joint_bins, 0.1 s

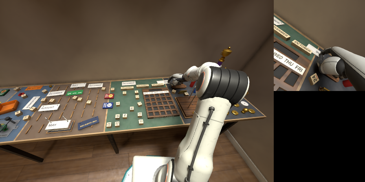R joints 20 29 94 32 31 -66, 738 -159 795, 4 1 -100, 99 12 4, 0, tips 46 111 134, 41 156 172, 8 57 91, -14 53 83, -31 53 77. Torso joints 362. Base. Camera 24 158 1433, 72 2 -69, 3 -100 0

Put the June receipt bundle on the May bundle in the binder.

126 125 126 121 131 135 0 128 128 128 128 128 128 128 128 128 128 128 128 128 128 128 128 128 128 128
